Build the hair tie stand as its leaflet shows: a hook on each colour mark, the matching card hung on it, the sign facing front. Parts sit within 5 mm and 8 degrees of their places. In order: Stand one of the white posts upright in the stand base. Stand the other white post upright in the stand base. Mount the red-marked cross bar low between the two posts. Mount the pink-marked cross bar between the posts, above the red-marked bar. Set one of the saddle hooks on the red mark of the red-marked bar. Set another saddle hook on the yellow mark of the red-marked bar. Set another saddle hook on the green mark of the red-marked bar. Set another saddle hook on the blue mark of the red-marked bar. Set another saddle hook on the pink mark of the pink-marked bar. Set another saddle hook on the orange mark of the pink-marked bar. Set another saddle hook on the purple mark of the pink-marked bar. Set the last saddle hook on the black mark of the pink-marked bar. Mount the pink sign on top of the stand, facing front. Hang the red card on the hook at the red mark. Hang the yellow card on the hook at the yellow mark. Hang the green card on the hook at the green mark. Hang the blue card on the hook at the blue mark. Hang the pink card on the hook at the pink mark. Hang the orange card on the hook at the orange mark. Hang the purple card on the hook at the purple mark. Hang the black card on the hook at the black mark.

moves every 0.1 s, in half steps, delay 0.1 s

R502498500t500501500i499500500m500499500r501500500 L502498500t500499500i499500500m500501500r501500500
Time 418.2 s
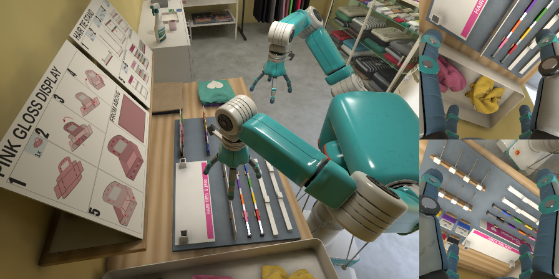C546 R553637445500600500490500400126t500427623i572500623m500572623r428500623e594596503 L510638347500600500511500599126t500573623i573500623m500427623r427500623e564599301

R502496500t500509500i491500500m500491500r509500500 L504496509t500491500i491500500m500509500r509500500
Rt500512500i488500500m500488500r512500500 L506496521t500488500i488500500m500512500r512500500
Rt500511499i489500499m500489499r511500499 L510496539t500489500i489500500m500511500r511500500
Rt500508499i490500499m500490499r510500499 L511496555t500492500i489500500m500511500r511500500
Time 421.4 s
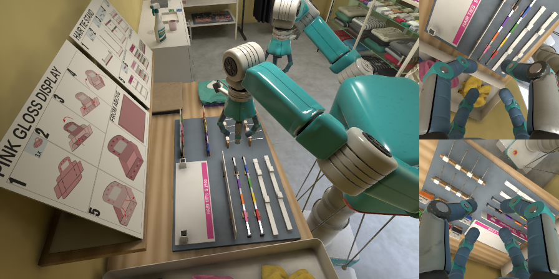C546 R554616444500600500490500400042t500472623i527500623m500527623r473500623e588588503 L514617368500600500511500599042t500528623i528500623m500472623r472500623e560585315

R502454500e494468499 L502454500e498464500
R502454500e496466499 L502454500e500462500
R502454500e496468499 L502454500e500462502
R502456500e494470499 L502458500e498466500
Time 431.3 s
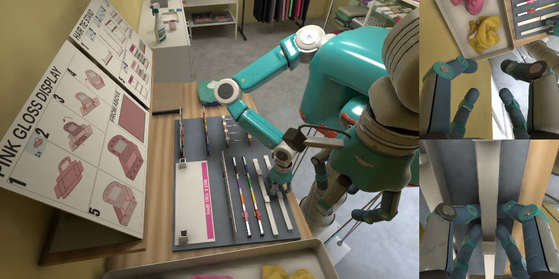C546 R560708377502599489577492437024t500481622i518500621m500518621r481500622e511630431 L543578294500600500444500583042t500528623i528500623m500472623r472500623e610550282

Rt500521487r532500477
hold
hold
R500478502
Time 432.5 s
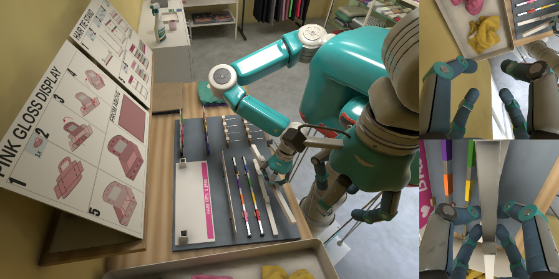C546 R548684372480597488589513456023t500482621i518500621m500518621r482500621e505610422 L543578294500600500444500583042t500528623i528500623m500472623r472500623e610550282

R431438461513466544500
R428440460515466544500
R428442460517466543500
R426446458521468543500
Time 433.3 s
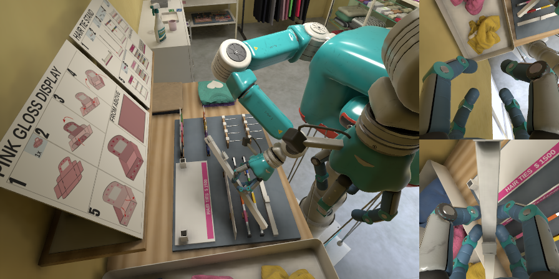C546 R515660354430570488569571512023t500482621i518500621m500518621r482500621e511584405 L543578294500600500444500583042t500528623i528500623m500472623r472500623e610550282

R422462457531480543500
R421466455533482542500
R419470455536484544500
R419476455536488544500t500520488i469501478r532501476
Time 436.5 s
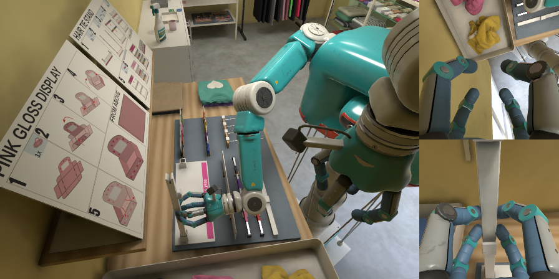C546 R472664331401512489501571570023t500482621i518500621m500518621r482500621e526605388 L543578294500600500444500583042t500528623i528500623m500472623r472500623e610550282

R502524500i469502478m499468476r532502476e506538507
R502518502i469502478m499468476r532502476e504530507
R502508502i469502478m499468476r532502476
R502502502i469503478m499468476r532502476
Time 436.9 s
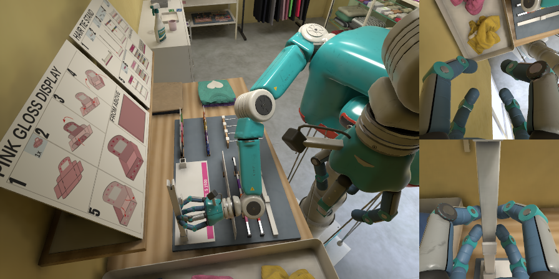C546 R472670331401512489501571570023t500482621i518500621m500518621r482500621e528612389 L543578294500600500444500583042t500528623i528500623m500472623r472500623e610550282

Ri469503478m499468476r532502476
Ri469503478r532503476
Ri469503478r532503476
Rt500510495i483502491m500482490r518502490
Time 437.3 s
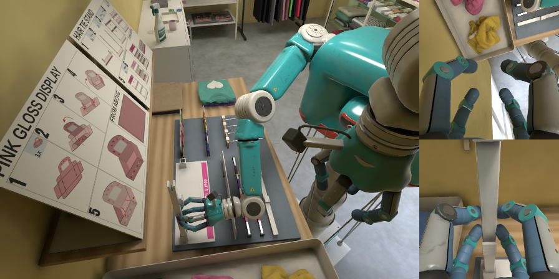C546 R472671331401512489501571570023t500482621i518500621m500518621r482500621e528613389 L543578294500600500444500583042t500528623i528500623m500472623r472500623e610550282

Rt500501500i499500500m500499500r501500500
R500496502t500499500i501500500m500501500r499500500
Rt500498500i503500500m500503500r497500500
Rt500497500i503500500m500503500r497500500
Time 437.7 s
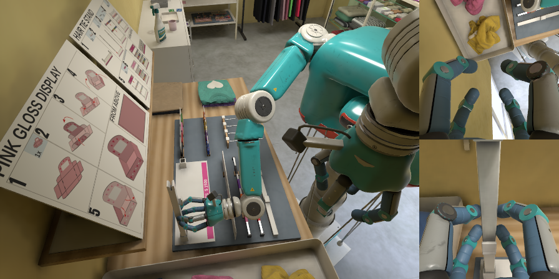C546 R472671331401512489501571570026t500480622i519500622m500520622r480500622e528613389 L543578294500600500444500583042t500528623i528500623m500472623r472500623e610550282

Ri503500500m500503500r497500500
Rt500498500
hold
Rt500498500i503500500m500503500r498500500
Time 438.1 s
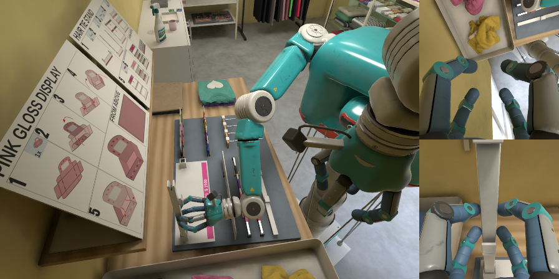C546 R472670331401512489501571570032t500477622i522500622m500523622r477500622e528613389 L543578294500600500444500583042t500528623i528500623m500472623r472500623e610550282

Rt500498501i503500501m500503501r497500501
Rt500497501i503500501m500503501r497500501
hold
Ri502500500m500502500r498500500
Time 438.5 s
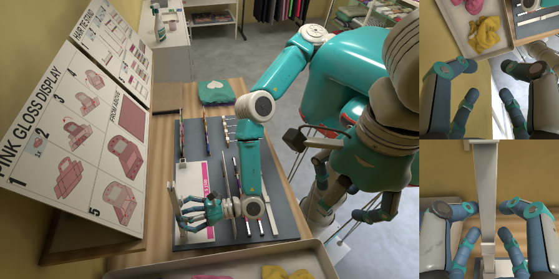C546 R472670331401512489501571570037t500475622i525500622m500526623r474500623e528613389 L543578294500600500444500583042t500528623i528500623m500472623r472500623e610550282

Rt500499500i502500500
Rm500501500r499500500
Rt500499500
hold
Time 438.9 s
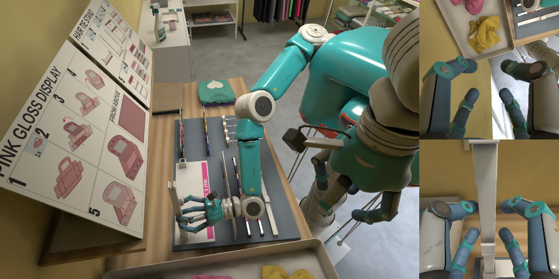C546 R472670331401512489501571570040t500473623i527500623m500527623r473500623e528613389 L543578294500600500444500583042t500528623i528500623m500472623r472500623e610550282

hold
hold
R504496501
R521494504
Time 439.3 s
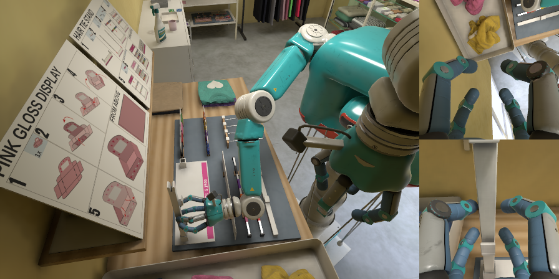C546 R472670331401512489501571570041t500473623i528500623m500527623r473500623e528613389 L543578294500600500444500583042t500528623i528500623m500472623r472500623e610550282

R542492506
R566492511494502493500
R581490518487504486500
R581492524476504474500
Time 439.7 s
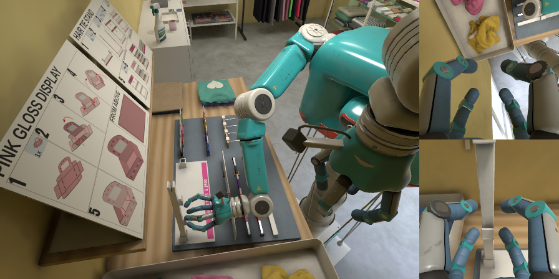C546 R481670332402514489503572569041t500473623i528500623m500527623r473500623e527610389 L543578294500600500444500583042t500528623i528500623m500472623r472500623e610550282

R573496528466506464500
R566496531463510459500
R563498536463514457500
R561500539463516457500
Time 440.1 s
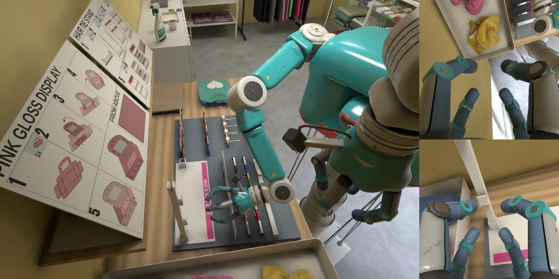C546 R497669338407535488525582551041t500473623i528500623m500527623r473500623e520604393 L543578294500600500444500583042t500528623i528500623m500472623r472500623e610550282

R561500540464518456500
R562502542468520455500
R562502544468522455500
R563502546471526457500
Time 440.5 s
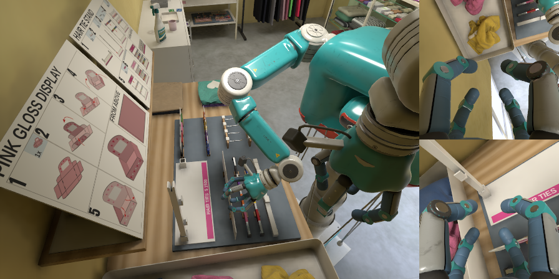C546 R511670346422561487558578524041t500473623i528500623m500527623r473500623e512605404 L543578294500600500444500583042t500528623i528500623m500472623r472500623e610550282

R563504546475528456500e481522547
R561508547477530456500
R559508547479532457500
R557512548481532457500
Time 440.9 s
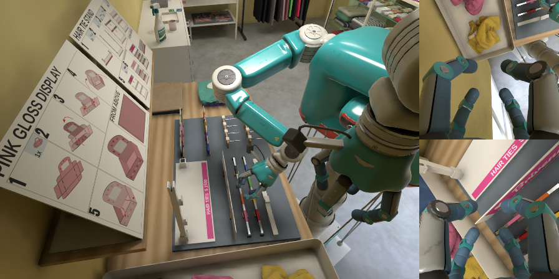C546 R525672356443581487582556495041t500473623i528500623m500527623r473500623e508610415 L543578294500600500444500583042t500528623i528500623m500472623r472500623e610550282

R554514546483534457500
R550518543487536456500
R547522539491538457500
R540530535493538456500
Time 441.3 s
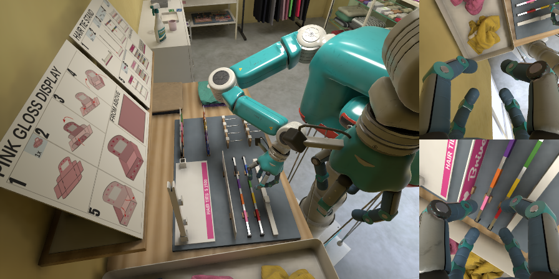C546 R537675366469594487591525466041t500473623i528500623m500527623r473500623e506619428 L543578294500600500444500583042t500528623i528500623m500472623r472500623e610550282

R535538532495536458500
R528554527499532465500
R520568518499524474500
R512562510499514484500
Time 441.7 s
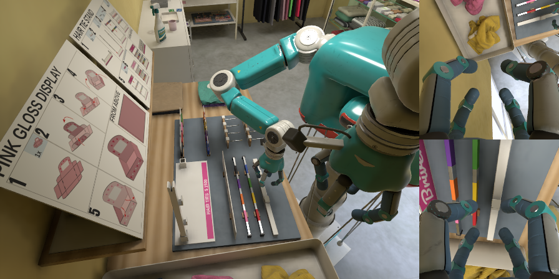C546 R545684373496599489582497442041t500473623i528500623m500527623r473500623e509628439 L543578294500600500444500583042t500528623i528500623m500472623r472500623e610550282

R505544505
R502522502
hold
hold
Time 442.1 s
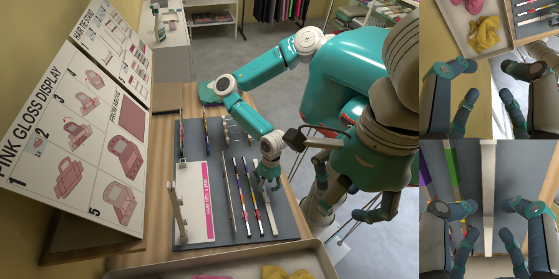C546 R547695374502599489577491437041t500473623i528500623m500527623r473500623e511634443 L543578294500600500444500583042t500528623i528500623m500472623r472500623e610550282

hold
R502514498
R501532496
R501544496
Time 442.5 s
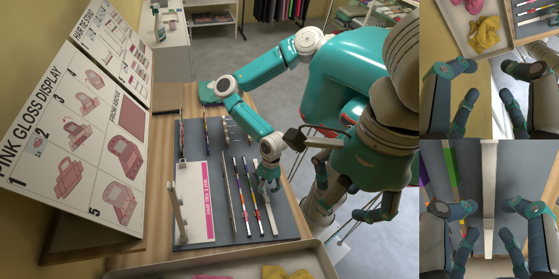C546 R547697374502599489577491437041t500473623i528500623m500527623r473500623e512635443 L543578294500600500444500583042t500528623i528500623m500472623r472500623e610550282

R501546496
R504538497
R502526500500502502500
R502514500
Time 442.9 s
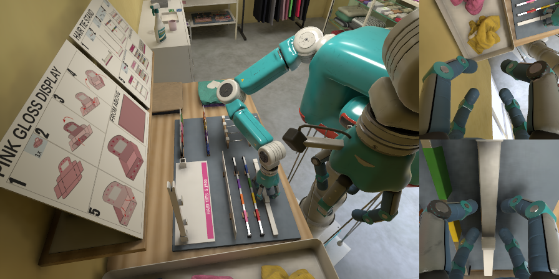C546 R547707373502599489577491437041t500473623i528500623m500527623r473500623e515639443 L543578294500600500444500583042t500528623i528500623m500472623r472500623e610550282

hold
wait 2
Rt500507500i493500500m500493500r508500500
Rt500503499i497500499m500497499r503500499
Rt500511496i484500494m500484494r516500494
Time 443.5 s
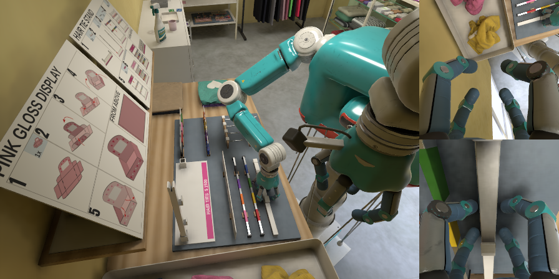C546 R547708373502599489577492437039t500474623i527500623m500526623r474500623e516640442 L543578294500600500444500583042t500528623i528500623m500472623r472500623e610550282

Rt500504500i496500500m500496500r504500500
Rt500501502i502500502m500504502r499500502
Rt500504498i492500497m500491496r509500496
Rt500515491i476500486m500475485r524500485
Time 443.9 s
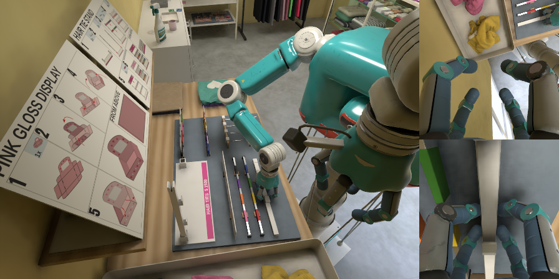C546 R547708373501599489577492437029t500479623i521500622m500522623r479500623e515640442 L543578294500600500444500583042t500528623i528500623m500472623r472500623e610550282

Rt500517490i474500484m500473484r526500484
Rt500514492i478500487m500477487r522500487
Rr523500487
Ri477500486m500476486r523500486
Rt500514492m500475485r524500485
Rt500515492i476500485
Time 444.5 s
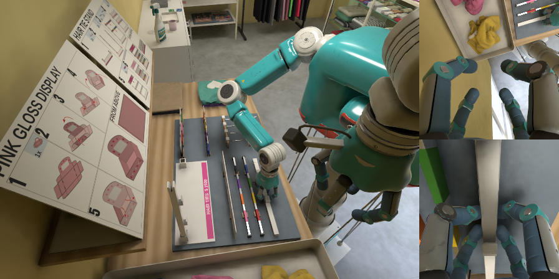C546 R547708373502599489577492437024t500482621i518500621m500519621r482500621e516640442 L543578294500600500444500583042t500528623i528500623m500472623r472500623e610550282

R500486502t500515491i475500484m500474484r525500484
R500466502t500516491m500473483r526500484
R497444505498496502500i474500483r527500483
R489424508500492508500i473501482m500472481r527501482
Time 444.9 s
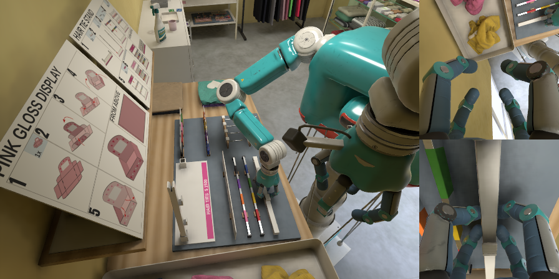C546 R547704373501599489577492437023t500482621i518500621m500519621r482500621e515639442 L543578294500600500444500583042t500528623i528500623m500472623r472500623e610550282

R477416515502484518500t500519488i470501479m500469478r530501479
R462422522502472530500r531501478
R448432527502464538500r531501478
R441436529505462542500i470501479
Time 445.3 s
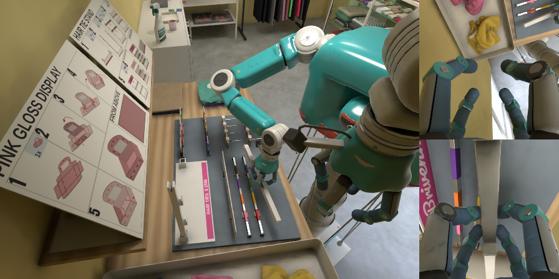C546 R540687377486598488586506450023t500482620i518500621m500519621r482500621e508629443 L543578294500600500444500583042t500528623i528500623m500472623r472500623e610550282

R437438531509464543500
R435440532511464545500
R433442532515466544500
R432444534517468543500
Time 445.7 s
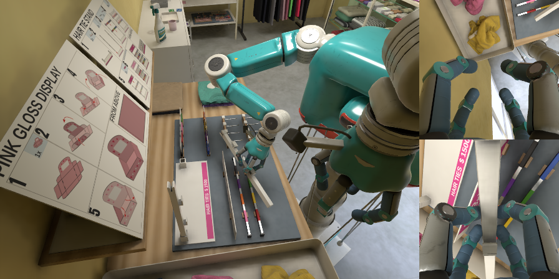C546 R525675383458590486590538477023t500482620i518500621m500519621r482500621e503615446 L543578294500600500444500583042t500528623i528500623m500472623r472500623e610550282

R428446535519468543500
R426448536521470545500
R426450536525472544500
R424452536527474543500t500518489i470501478r531501478
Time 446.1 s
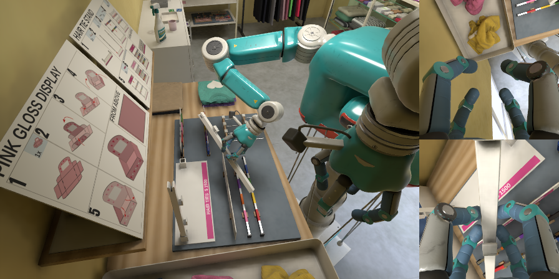C546 R508664391434574486574567505023t500482620i518500621m500519621r482500621e500602451 L543578294500600500444500583042t500528623i528500623m500472623r472500623e610550282

R422456538530476545500i470501478r531501478
R422462538530478545500i470501478r531501478
R422466536532482545500i470501478r531501478
R420472537534484544500i470501478m500468477r531501478
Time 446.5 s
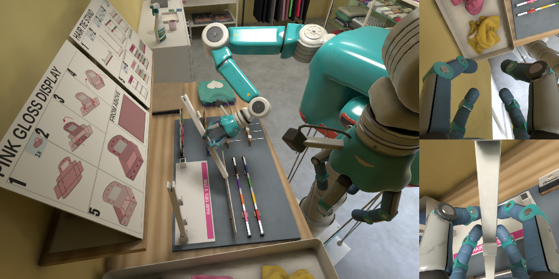C546 R490655398416552486546583532023t500482620i518500621m500519621r482500621e500593458 L543578294500600500444500583042t500528623i528500623m500472623r472500623e610550282

R422478536536488544500i470501478r531501478
R422486536537490541500i470502478r531502478e501486506
R426498536537492539500i470502478r531502478
R433512532534494538500i470502478r531502478
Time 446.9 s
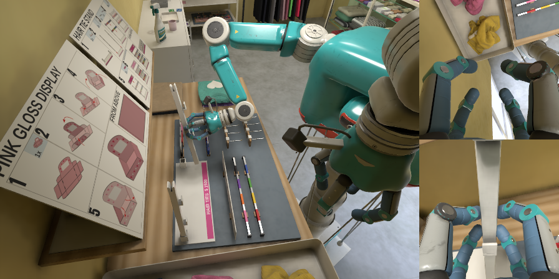C546 R472651406404526488515580558023t500482620i518500621m500519621r482500621e501589462 L543578294500600500444500583042t500528623i528500623m500472623r472500623e610550282

R452526524524498530500i470502478r531502478
R476534511513500516500i470502478r531502478
R495528503i470502478r531502478
Ri470502478r531502478
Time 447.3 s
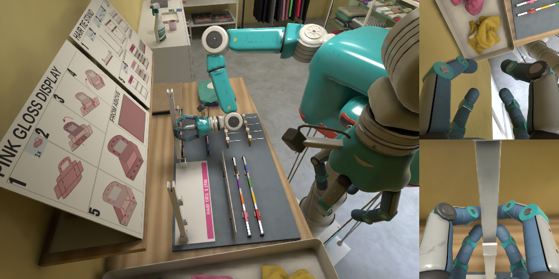C546 R463657410401511489500571570023t500482620i518500621m500519621r482500621e501594459 L543578294500600500444500583042t500528623i528500623m500472623r472500623e610550282

Ri470502478r531502478
Ri470502478r531502478
Ri470502478r531502478
R506500499t500518490i470502478r531502478
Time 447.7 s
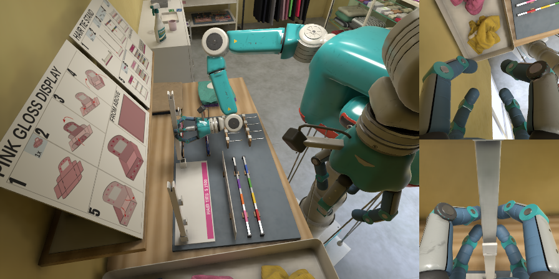C546 R463658410401511489500571570023t500482620i518500621m500519621r482500621e501595458 L543578294500600500444500583042t500528623i528500623m500472623r472500623e610550282

R512504498499500496500i470502478r531502478
R514508497501502496500i470502478r531502478
R510510498502502498500i470502478r531502478
R504510499i470502478r531502478
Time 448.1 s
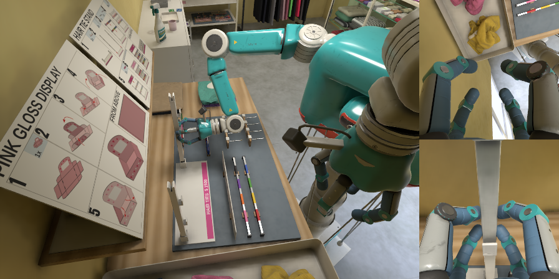C546 R465660409401513490502571570023t500482620i518500621m500519621r482500621e500596458 L543578294500600500444500583042t500528623i528500623m500472623r472500623e610550282

R502508500i470502478r531502478
R502510502500500498500i470502478m499469477r531502478
R502510502i470502478m499469477r531502478
Ri470503478m499469477r531503478
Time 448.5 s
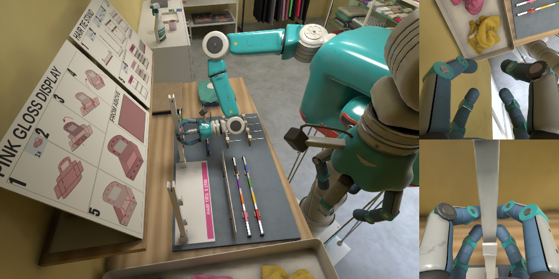C546 R465660409401512490502571570023t500482621i518500621m500518621r482500621e500598457 L543578294500600500444500583042t500528623i528500623m500472623r472500623e610550282

Ri470503478m499469477r531503478
Ri470503478m499469477r531503478
R502506502i470503478m499469477r531503478
R502502502i470503478m499469477r531503478
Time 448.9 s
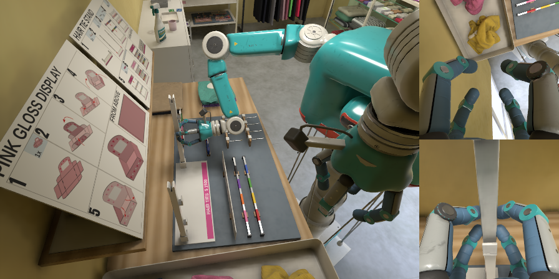C546 R465660409401512491502571570023t500482621i518500621m500518621r482500621e500598457 L543578294500600500444500583042t500528623i528500623m500472623r472500623e610550282

R503496504i470503478m499469477r531503478
R503492504i470503478m499469477r531503478
R502490502i470503479m499468477r531503478
R502490500i470503478m499468477r531503478
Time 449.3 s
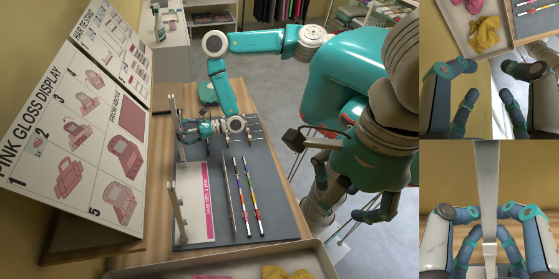C546 R465660409401514490503571570023t500482621i518500621m500518621r482500621e500597457 L543578294500600500444500583042t500528623i528500623m500472623r472500623e610550282

Ri470503478m499468477r531503478
R500496502i470503479m499468477r531503478
R500496502i470503479m499468477r531503478
Ri470503479m499468477r531503478
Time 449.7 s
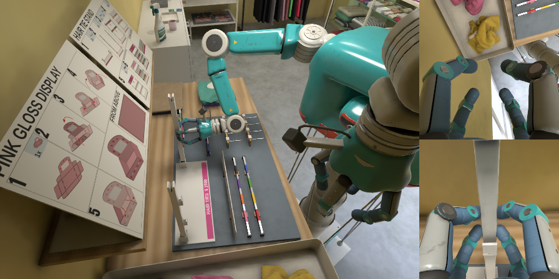C546 R465659409401514490503571570023t500482621i518500621m500518621r482500621e500596458 L543578294500600500444500583042t500528623i528500623m500472623r472500623e610550282

Ri470503479m499468477r531503478
R502500500498502500500i470503479m499468477r531503478
R502506500i470503479m499468477r531503478
R502510500498500502500i470503479m499468477r531503478
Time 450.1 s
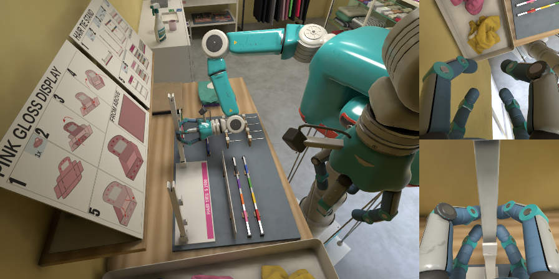C546 R465660409401513491503571570023t500482621i518500621m500518621r482500621e500597457 L543578294500600500444500583042t500528623i528500623m500472623r472500623e610550282

R502508500i470503479m499468477r531503478
R502504502i470503479m499468476r531503478
Ri470503479m499468476r531503478
Ri470503479m499468476r531503478
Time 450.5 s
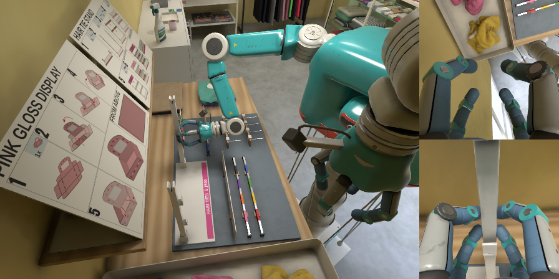C546 R465662409401512491502572570023t500482621i518500621m500518621r482500621e500599456 L543578294500600500444500583042t500528623i528500623m500472623r472500623e610550282

Ri470503479m499468476r531503478
R502500502t500518490i470503479m499468476r531503478
R502510500i470503479m499468476r531503478
R502520500i470503479m499468476r531503478
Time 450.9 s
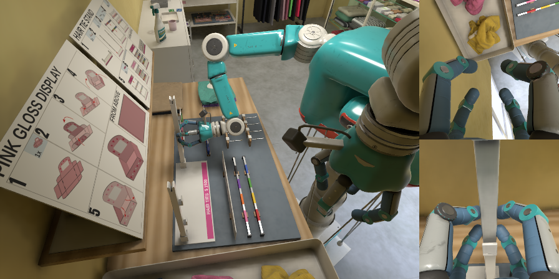C546 R465662409401513491503572570023t500482621i518500621m500518621r482500621e501599456 L543578294500600500444500583042t500528623i528500623m500472623r472500623e610550282

R502528500i470503479m499468476r531503478
R502530502i470503479m499468476r531503478
R502524502i470503479m499468476r531503478
R504516501i470503479m499468476r531503478
